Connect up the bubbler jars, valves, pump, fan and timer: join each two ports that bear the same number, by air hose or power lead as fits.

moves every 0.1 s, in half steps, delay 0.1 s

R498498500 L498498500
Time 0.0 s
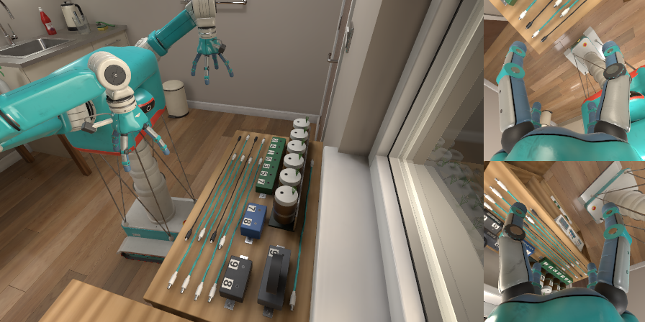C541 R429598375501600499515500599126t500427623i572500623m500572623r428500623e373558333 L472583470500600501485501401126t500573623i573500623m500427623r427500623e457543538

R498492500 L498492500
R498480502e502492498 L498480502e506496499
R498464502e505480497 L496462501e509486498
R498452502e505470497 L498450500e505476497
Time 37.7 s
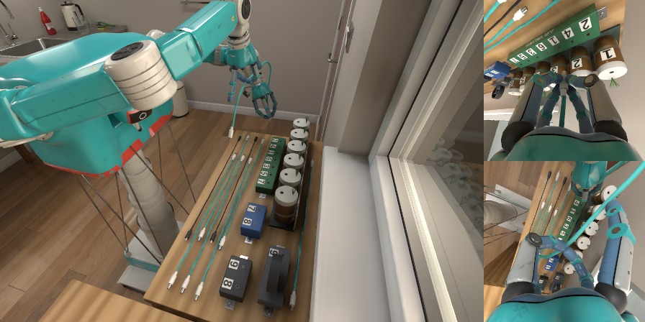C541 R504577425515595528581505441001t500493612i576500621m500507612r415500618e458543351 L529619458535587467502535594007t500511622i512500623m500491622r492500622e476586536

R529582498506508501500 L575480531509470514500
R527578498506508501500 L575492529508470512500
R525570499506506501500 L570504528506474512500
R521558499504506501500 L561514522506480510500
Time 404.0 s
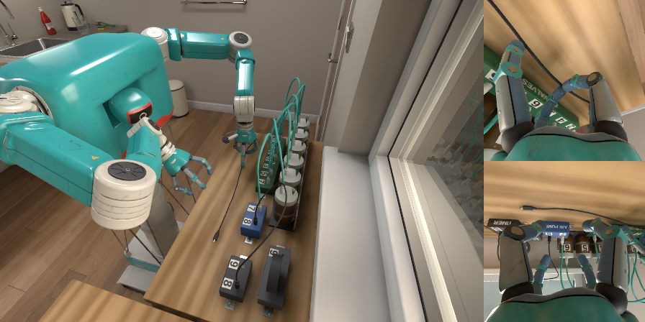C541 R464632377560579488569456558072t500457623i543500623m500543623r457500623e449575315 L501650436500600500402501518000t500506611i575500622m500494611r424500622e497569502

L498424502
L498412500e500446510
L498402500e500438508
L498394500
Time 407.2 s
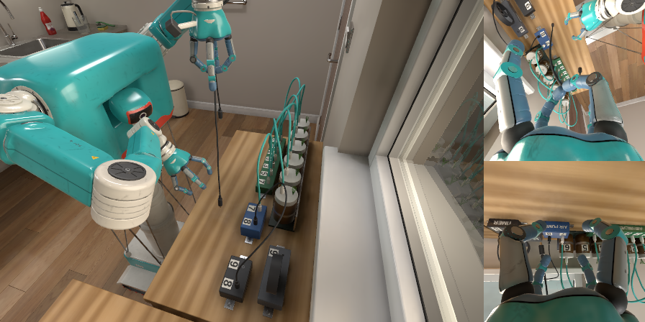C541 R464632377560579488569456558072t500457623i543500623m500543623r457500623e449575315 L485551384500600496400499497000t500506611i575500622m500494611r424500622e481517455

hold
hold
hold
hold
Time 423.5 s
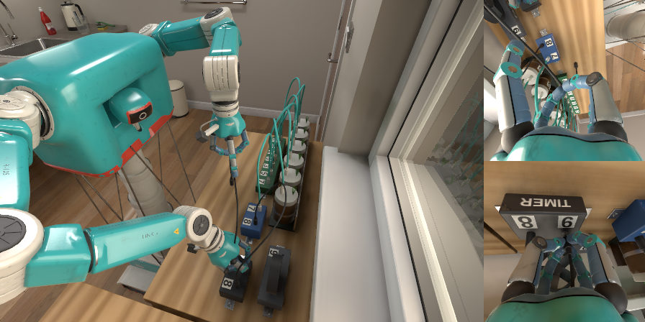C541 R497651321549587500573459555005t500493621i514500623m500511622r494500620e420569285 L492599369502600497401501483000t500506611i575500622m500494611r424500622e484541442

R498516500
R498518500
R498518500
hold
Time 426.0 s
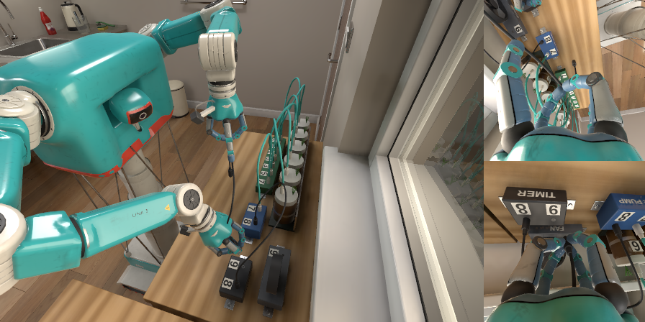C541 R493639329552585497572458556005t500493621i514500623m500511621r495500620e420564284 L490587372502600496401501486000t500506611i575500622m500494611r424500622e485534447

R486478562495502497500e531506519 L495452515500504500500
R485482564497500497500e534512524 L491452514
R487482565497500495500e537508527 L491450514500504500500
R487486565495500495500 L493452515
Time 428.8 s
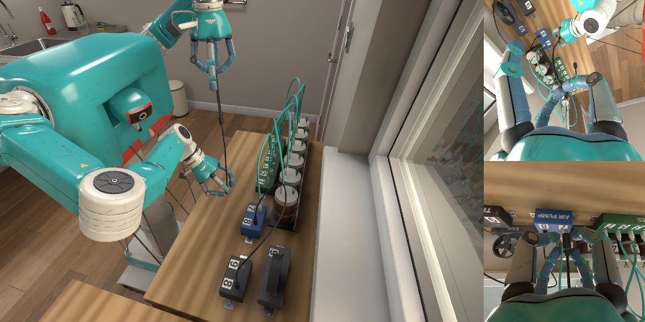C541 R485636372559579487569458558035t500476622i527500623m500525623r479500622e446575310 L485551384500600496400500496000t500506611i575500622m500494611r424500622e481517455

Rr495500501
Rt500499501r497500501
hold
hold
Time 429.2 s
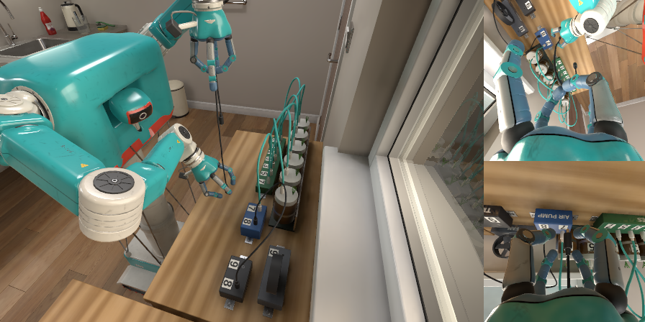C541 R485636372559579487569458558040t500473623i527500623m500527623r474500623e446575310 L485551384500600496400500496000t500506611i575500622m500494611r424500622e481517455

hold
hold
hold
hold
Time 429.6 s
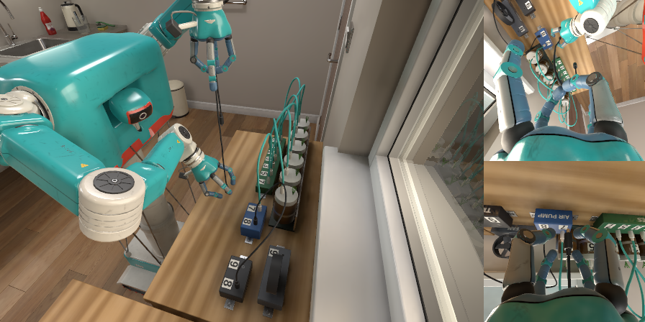C541 R485636372559579487569458558040t500473623i527500623m500527623r473500623e446575310 L485551384500600496400500496000t500506611i575500622m500494611r424500622e481517455

hold
R499498506t500506500i495500500m500495500r505500500
R499498512
R500498510t500506500i494500500m500495500r505500500
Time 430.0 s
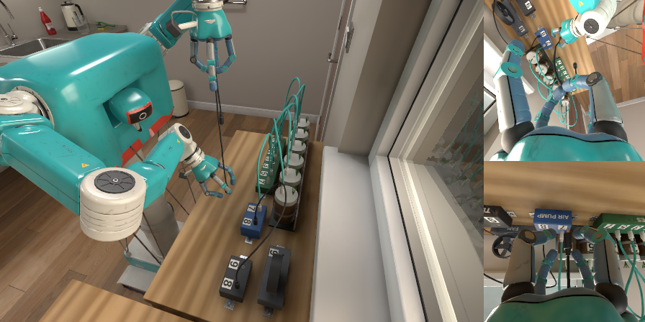C541 R485636374559579487569458558033t500477624i524500623m500524623r476500623e446576311 L485551384500600496400500496000t500506611i575500622m500494611r424500622e481517455

R499498504t500506500i494500500m500495500r506500500
Rt500506500i494500500m500495500r505500500
Rt500506500i494500500m500495500r506500500
R498498502t500506500i494500500m500495500r506500500
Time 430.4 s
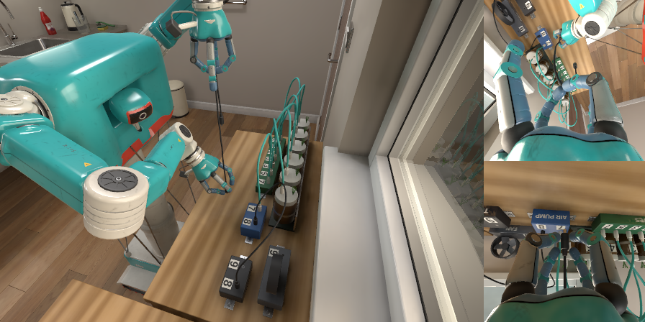C541 R485636374559579487569458558021t500485624i518500624m500519623r482500624e446576312 L485551384500600496400500496000t500506611i575500622m500494611r424500622e481517455

Rt500506500i494500500m500495500r506500500
Rt500506500i494500500m500494500r506500500
Rt500506499i494500499m500494499r506500499
Rt500501499i497500499m500499499
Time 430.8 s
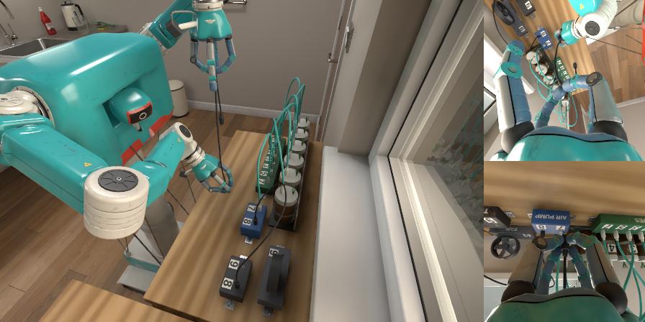C541 R485636374559579487569458558011t500490624i512500624m500515624r488500624e446576312 L485551384500600496400500496000t500506611i575500622m500494611r424500622e481517455

Rt500509495i487500493m500487493r513500493
Rt500517489i476500484m500475484r523500484
Rt500523484i469500476m500469477r530500476
Rt500521485
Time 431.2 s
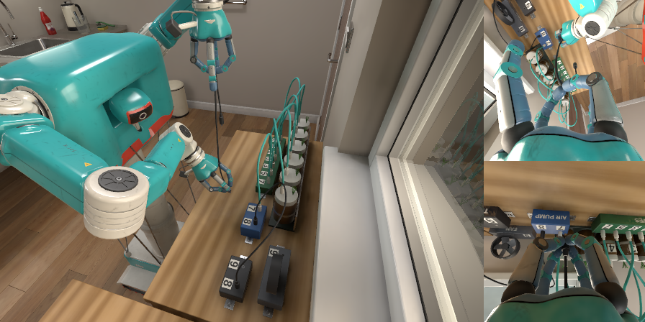C541 R485636374559579487569458558007t500493622i510500623m500513623r490500622e446576312 L485551384500600496400500496000t500506611i575500622m500494611r424500622e481517455

Rr528500478
Rm500469477
hold
R498496498
R500496490500500502500e498488491 L498506498
R503494478501500504500 L499518494
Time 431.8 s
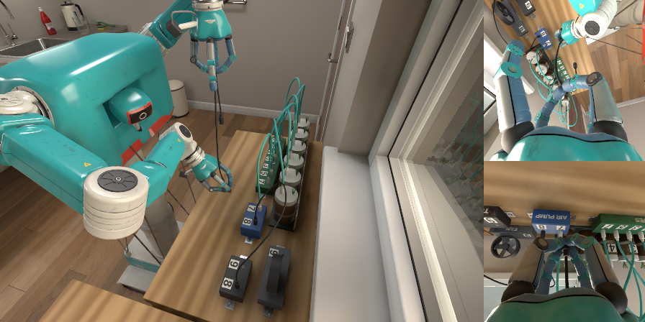C541 R485636373559580487570458558007t500493622i510500623m500513623r490500622e446575311 L485551383500600496400500496000t500506611i575500622m500494611r424500622e481517455

R507490461503498507500 L503536488500498500500
R511486443504498511500 L506552483500496500500
R513488423505500513500 L507570479500494498500e511528488
R517490407505500515500 L510584476500492498500e510534484
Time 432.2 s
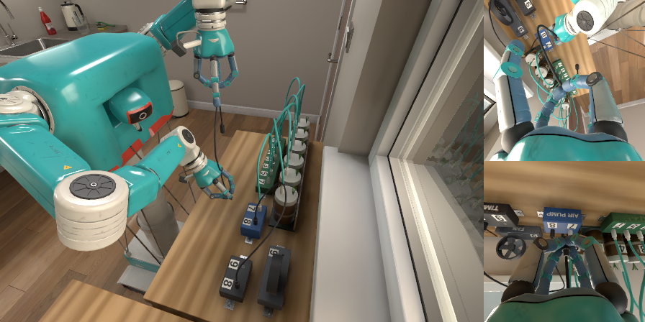C541 R487634361553584489572462558007t500493622i510500623m500513623r490500622e440570301 L487563380500600496400500493000t500506611i575500622m500494611r424500622e483522452

R517494397506498518500 L511592472500492500500
R520500394506498520500 L511594470500492500500
R519508396506500520500t500519486i471501477r528501479 L511592472498492498500
R518514402506500518500e460480468 L510588474498494498500
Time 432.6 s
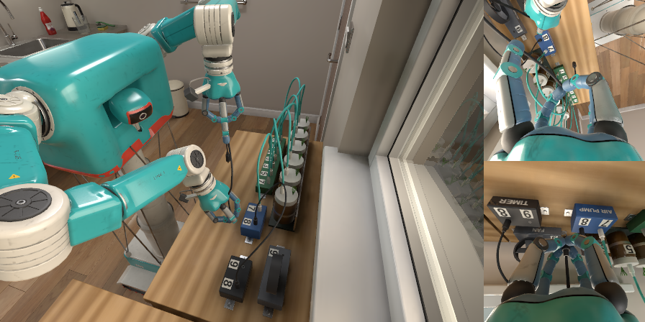C541 R491635339540591493577470557007t500493622i510500623m500513623r490500622e428563289 L490584374501600497401501487000t500506611i575500622m500494611r424500622e485533447

R515520415505500515500e475490482 L509574477500494498500
R516524430503500513500e486502491 L506560481
R513530450502500509500i471501477r528501479e495512497 L503540486498496500500
R512532466501498504500i471501477r528501479e503518503 L502526492
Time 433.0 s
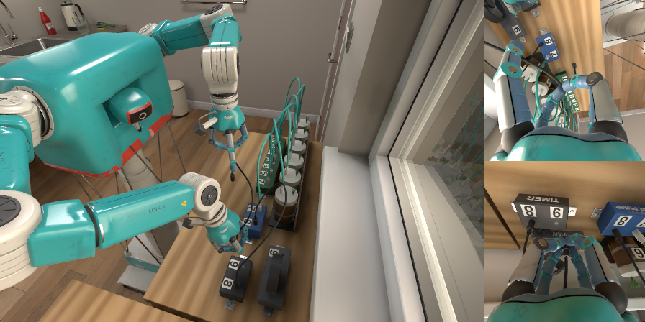C541 R494640324531595497579476556007t500493622i510500623m500513623r490500622e424563287 L491598369502600497401501484000t500506611i575500622m500494611r424500622e485540443

R510530484i471501477r528501479 L500512498
R508524494500500500500i471502477r528502479
R502520498i471502477m500469476r528502479
R502510500t500519487i471502477r528502479
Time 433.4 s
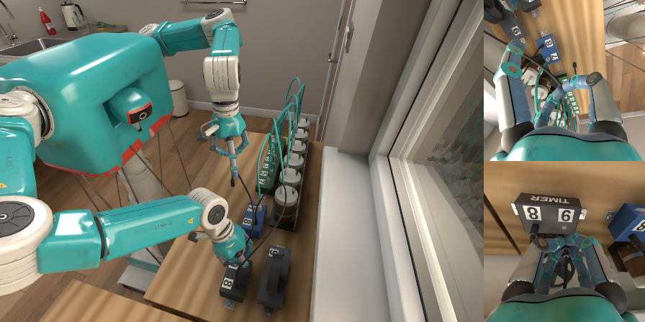C541 R496647321530595497579477556007t500493622i510500623m500513623r490500622e425566287 L492600369502600496401501483000t500506611i575500622m500494611r424500622e485542442

R500502502i471502477r528502479
Ri471502477m500469477r528502479
R498498500i471502477r528502479
Ri471502477r528502479
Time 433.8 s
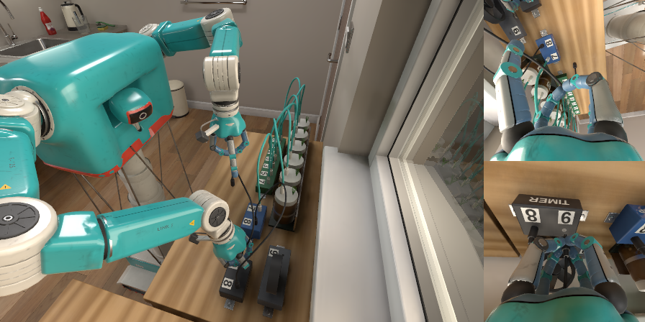C541 R497647321530595497579476556007t500493622i510500623m500513623r490500622e425567288 L492599369502600496401501483000t500506611i575500622m500494611r424500622e485542442

Ri471502477r528502479
R498500502499500504500i471502477r527502479
R498504500499500506500i471502477r527502479
R500508500499500504500i471502477r527502480
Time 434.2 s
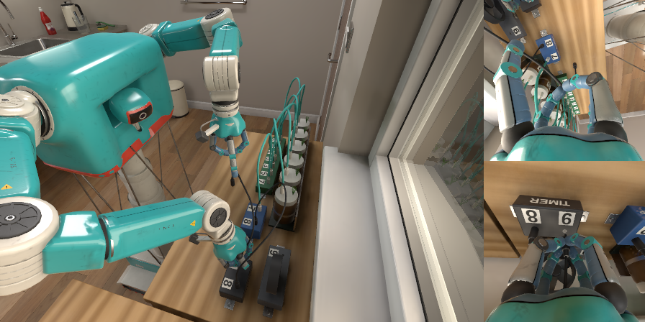C541 R496648321528596497580479556007t500493622i510500623m500513623r490500622e426567288 L492599369502600496401501483000t500506611i575500622m500494611r424500622e485542442

R498510500499500504500i471502477r527502480
R498510500i471502477r527502480
R498508500i471502477r527503480
R498508500i471503477r527503479
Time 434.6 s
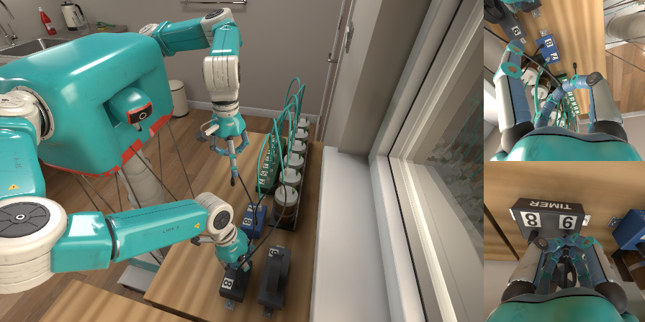C541 R496650321526596496580480556007t500493622i510500623m500513623r490500622e427569289 L492599369502600496401501483000t500506611i575500622m500494611r424500622e485542442

R498510500i471503478r527503480
Ri471503478r527503480
Ri471503478r527503480
Ri471503477r527503480
Ri471503477r527503480
R498506500i471503477r527503480
R498512500i471503478r527503480
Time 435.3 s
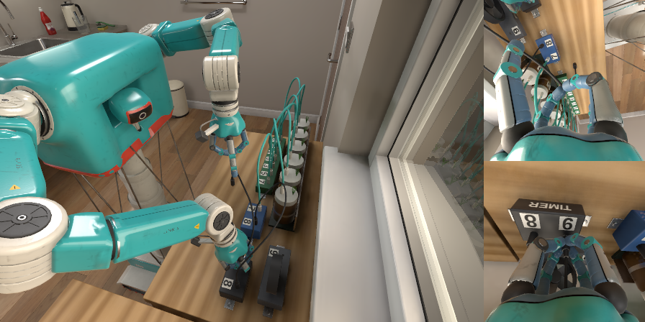C541 R497651321527596496580480556007t500493622i510500622m500513623r490500622e427569289 L492599369502600496401501483000t500506611i575500622m500494611r424500622e485542442

R498518500i471503477r527503479
R498524500t500518487i471503477r527503479
R496528499i471503478r527503480
R498518500t500520486m500470478r528500478
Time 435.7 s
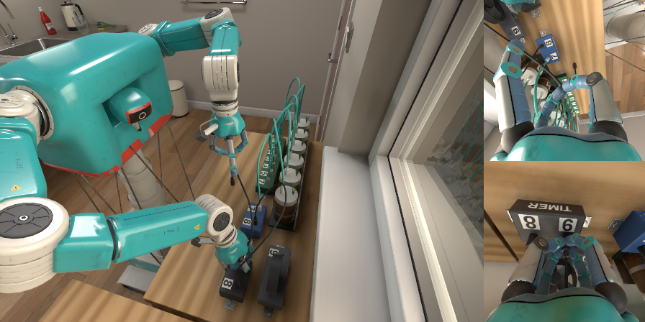C541 R497652321527596496580480556007t500493622i510500622m500513622r490500622e427570289 L491599369502600496401501483000t500506611i575500622m500494611r424500622e485542442

R498510500
R498502500
R498496500
R498496500
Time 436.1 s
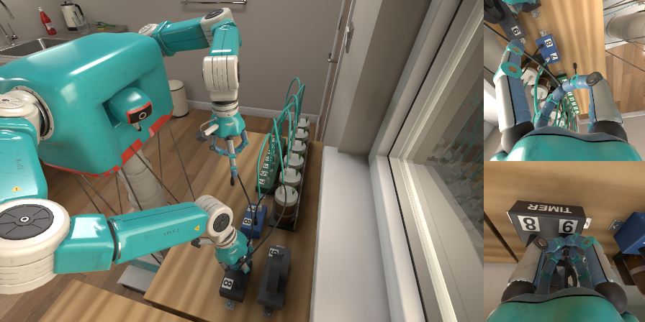C541 R496652321527596496580480556007t500493622i510500622m500513623r490500622e427570289 L492600369502600496401501483000t500506611i575500622m500494611r424500622e485542442

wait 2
Rt500511494i484500491m500483491r516500491
Rt500499500i499500500m500499500r501500500
Rt500499500i501500500m500501500r499500500
Rt500498499i502500499m500502499r498500499
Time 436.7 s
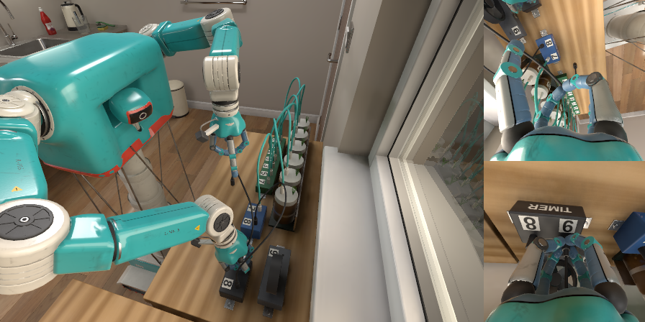C541 R496652321526596496580480556011t500491623i512500624m500515624r489500623e427570289 L492599369502600496401501483000t500506611i575500622m500494611r424500622e485542442

Rt500497499i503500499m500503499r497500499
Rt500490500i507500500m500507500r492500500
Rt500482501i516500500m500516500r484500501
Rt500476501i522500500m500522500r477500501
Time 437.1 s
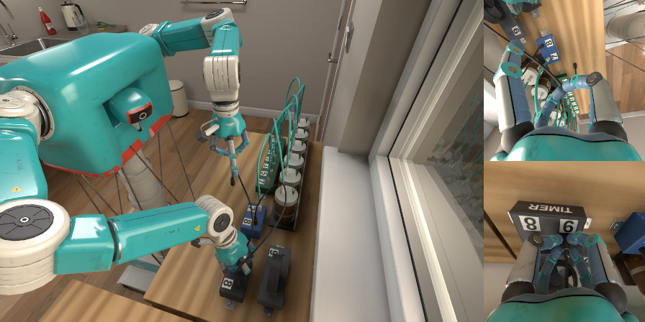C541 R496652321526596496580480556028t500481623i519500623m500522623r481500622e427570289 L492599369502600496401501483000t500506611i575500622m500494611r424500622e485542442

Rt500476500i524500500m500523500r476500500
Rt500484500m500514500r483500500
Rt500490500m500506500
Rt500494500
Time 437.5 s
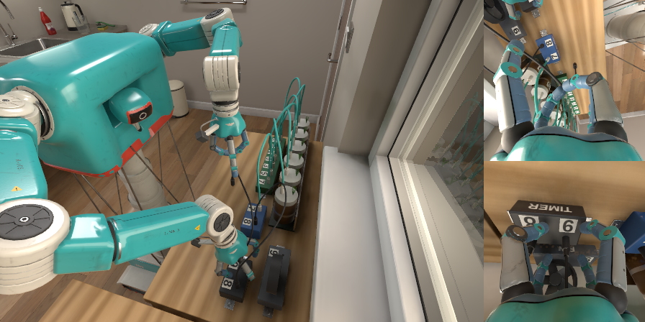C541 R496652321526596496580480556070t500459623i541500623m500542623r459500623e427570289 L492599369502600496401501483000t500506611i575500622m500494611r424500622e485542442

Rt500495500
Rt500495500
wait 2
Rt500497501
R496496501
R489492502500500498500t500498501
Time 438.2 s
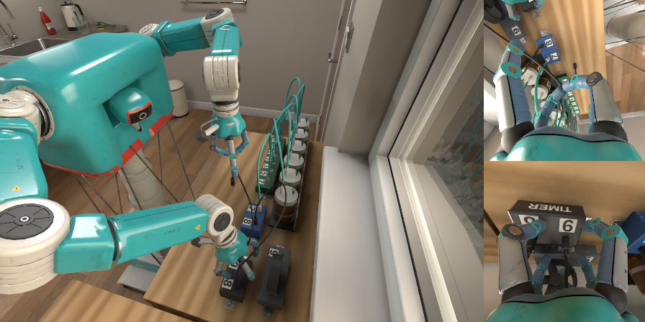C541 R496652321526596496580481556074t500455623i542500623m500542623r458500623e427570289 L492599369502600496401501483000t500506611i575500622m500494611r424500622e485542442

R483484502
R472474504501498496500t500502500
R462466506500498492500t500503500
R454464514499496487500e465474476
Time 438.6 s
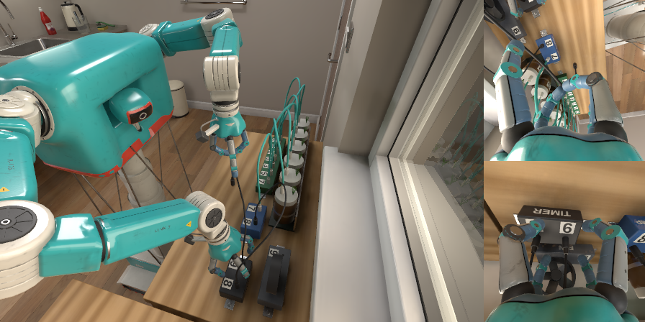C541 R491647322529595497579478557074t500456624i542500623m500542623r458500623e422567286 L492599369502600496401501483000t500506611i575500622m500494611r424500622e485542442

R450464530499496485500
R452466549499494485500
R458470568499494485500
R464476586499496485500
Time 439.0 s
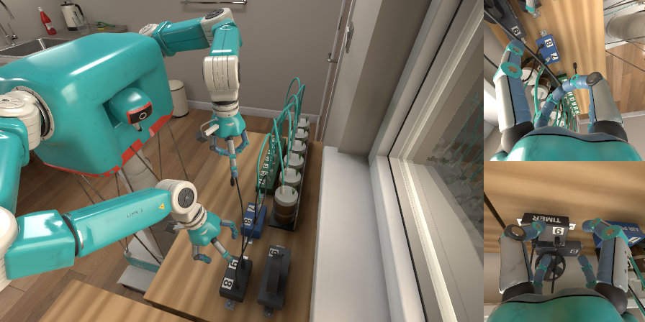C541 R481641332540592497574470560072t500457624i542500623m500542623r458500623e417564283 L492599369502600496401501483000t500506611i575500622m500494611r424500622e485542442

R467478599499496485500
R470478604499494485500
R470478606499494485500e558530544
R470480606499496485500e565534556
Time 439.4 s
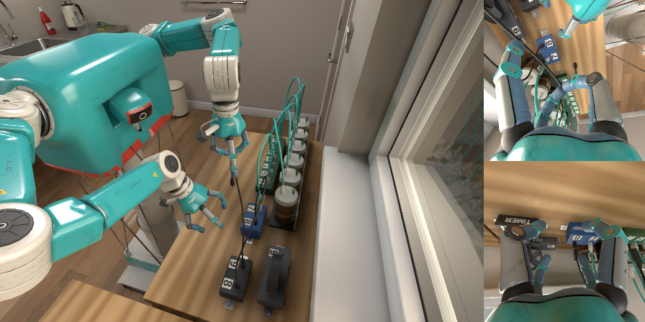C541 R475637353550587498568463563072t500457624i542500623m500542623r458500623e427570289 L492599369502600496401501483000t500506611i575500622m500494611r424500622e485542442

R470480606497496485500e569540567
R471480600499494485500e563540574
R474482586499496487500e556534572
R479486567498498489500e544526561
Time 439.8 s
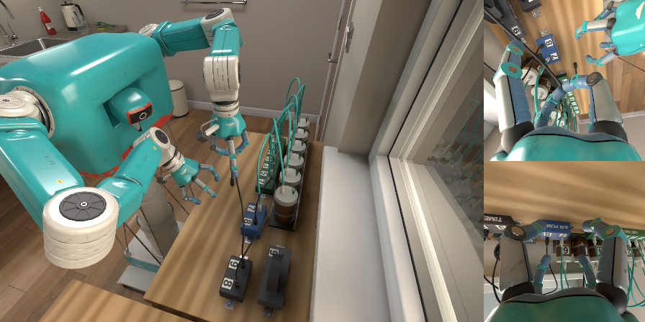C541 R469633374559581499561457566072t500457624i542500623m500542623r458500623e440578304 L492599369502600496401501483000t500506611i575500622m500494611r424500622e485542442

R485490548499498494500
R490494526501498496500
R496496509
R498498502
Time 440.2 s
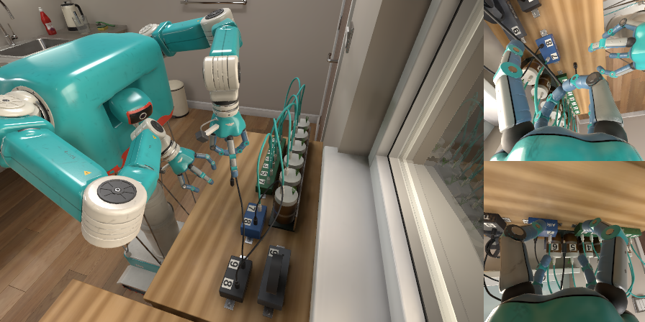C541 R468632381562579500559454567072t500457624i542500623m500542623r458500623e444581311 L492599369502600496401501483000t500506611i575500622m500494611r424500622e485542442

hold
hold
hold
R508496500500500502500t500508499i492500500m500492500r508500500
R521496499499500504500t500512499i488500500m500488500r512500500
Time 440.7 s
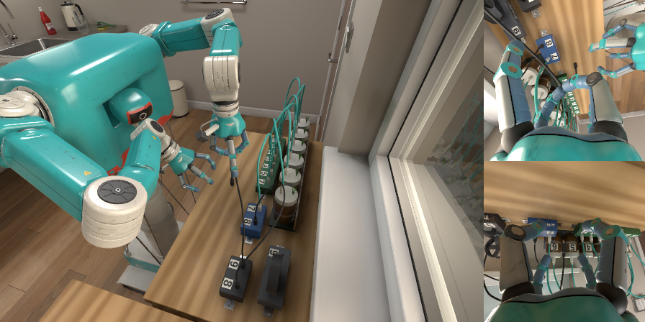C541 R468632381561579500559455567069t500459623i541500623m500541623r459500623e444580311 L492599369502600496401501483000t500506611i575500622m500494611r424500622e485542442

R538494496499500504500t500512500i488500500m500488500r512500500
R550494495501500506500t500503500i498500500m500498500r502500500
R554498496501500506500t500507498i490500497m500490497r510500497
R554504498t500503500i497500500m500496500r503500500
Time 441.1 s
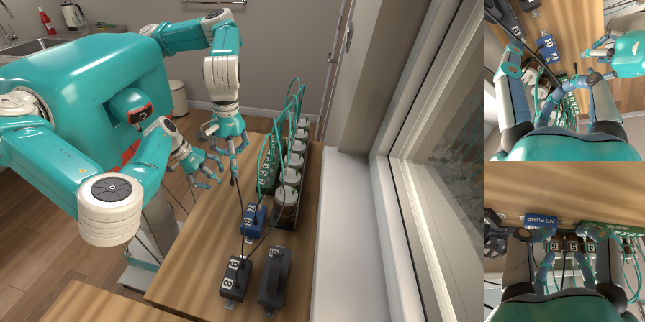C541 R478632380558582499561457567048t500469623i531500623m500531623r469500623e445577309 L492599369502600496401501483000t500506611i575500622m500494611r424500622e485542442

R552510497t500504501i496500501m500496501r504500501
R548510498t500504499i494500499m500494499r506500499e505494505
R537508500t500514495i480500492m500480492r520500492
R524504501t500500501i500500501m500501500r500500501
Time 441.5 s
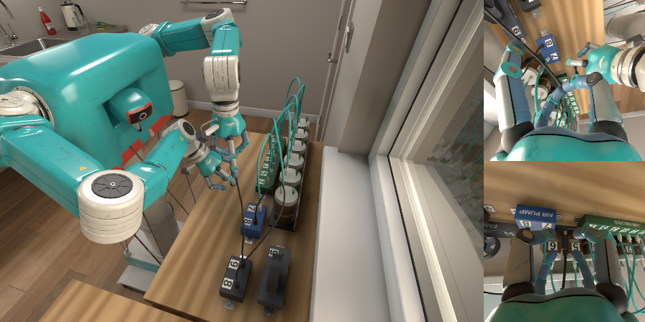C541 R489634379557582499561458567030t500478621i521500621m500520621r479500621e446576311 L492599369502600496401501483000t500506611i575500622m500494611r424500622e485542442

R510502500t500496502r494500502
Ri510500504r490500504
hold
Rt500499500
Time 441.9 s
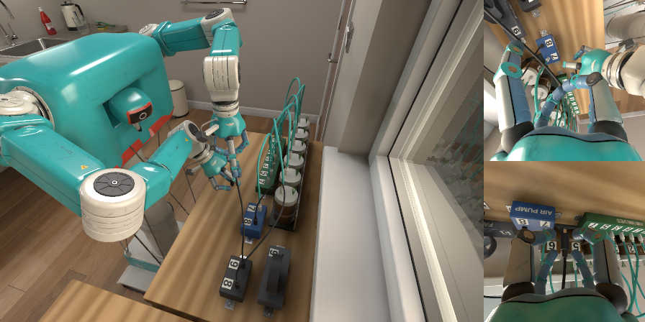C541 R490635379557582500561457567039t500474623i526500623m500527623r474500623e446576311 L492599369502600496401501483000t500506611i575500622m500494611r424500622e485542442

Rt500504500i495500500m500497500r504500500
R494496501t500505500m500496500r505500500
R491494502i494500500m500496500r505500500
Rt500505500i494500500m500496500r505500500
R496496501t500505500i494500500m500496500r505500500
